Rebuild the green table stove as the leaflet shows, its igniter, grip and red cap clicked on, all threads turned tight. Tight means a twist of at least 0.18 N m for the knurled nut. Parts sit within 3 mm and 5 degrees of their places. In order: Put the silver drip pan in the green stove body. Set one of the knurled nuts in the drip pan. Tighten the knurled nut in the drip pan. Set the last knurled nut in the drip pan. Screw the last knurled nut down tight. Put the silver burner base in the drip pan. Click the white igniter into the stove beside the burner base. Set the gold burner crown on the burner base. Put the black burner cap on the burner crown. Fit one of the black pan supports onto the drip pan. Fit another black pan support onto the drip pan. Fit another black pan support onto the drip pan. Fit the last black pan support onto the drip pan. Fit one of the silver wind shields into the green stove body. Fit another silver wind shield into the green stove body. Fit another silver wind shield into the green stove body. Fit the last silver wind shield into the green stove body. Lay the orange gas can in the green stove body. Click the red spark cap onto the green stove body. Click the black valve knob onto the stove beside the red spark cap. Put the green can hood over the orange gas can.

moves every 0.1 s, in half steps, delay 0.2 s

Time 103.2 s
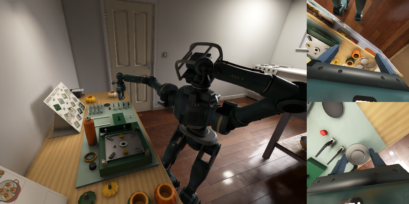C525 R425633552500600501515499599066e498593564 L548578374501600500569499427110e618542354

R525478401e492470493
R525488396e485484491
R526494393
R526498393
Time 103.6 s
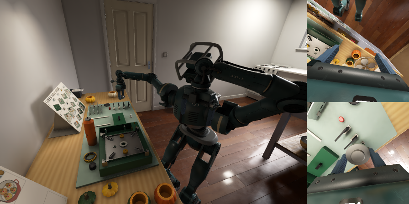C525 R430625533500600501515499599066e497585563 L548578374500600500569499427110e618542354

R526500393
R527500395
R527498395
R525498396
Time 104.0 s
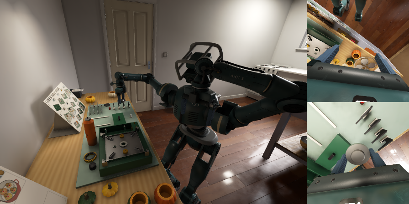C525 R436624509500600501515499599066e490586559 L548578374500600500569499427110e618542354

R527498395
R527500395
R527500395
R526498393e430532413
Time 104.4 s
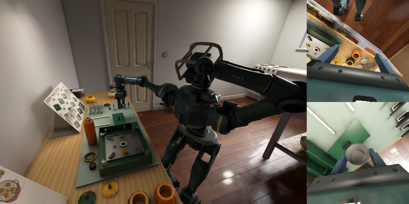C525 R442624486500600501515499599066e475592550 L548578375500600500569499427110e618542354

R526498393e436522404
R527500395499500498500e447506408
R527500395e457492410
R527496395e465476410 Le501498502
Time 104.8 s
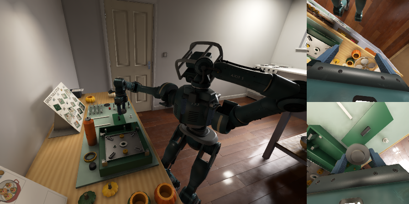C525 R448624463500600501515499599066e459599530 L548578375500600500569499427110e618541354

R527498395e473466411 Le503498501
R527498395e482456412
R527498395e489454413
R527500395e496456409
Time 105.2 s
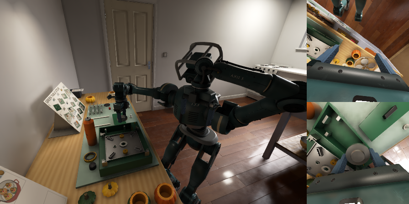C525 R454624439501600501515499599066e451594510 L548578374500600500569499427110e618542355

R525502396
R525506401
R524510408
R520514423
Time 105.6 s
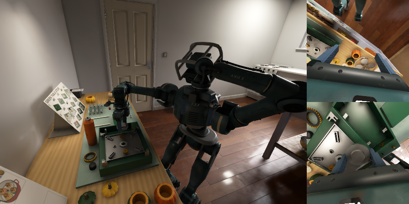C525 R460624416501600501515499599066e450586489 L548578374500600500569499427110e618542355

R515518442
R508522465
R503524483
R500516496
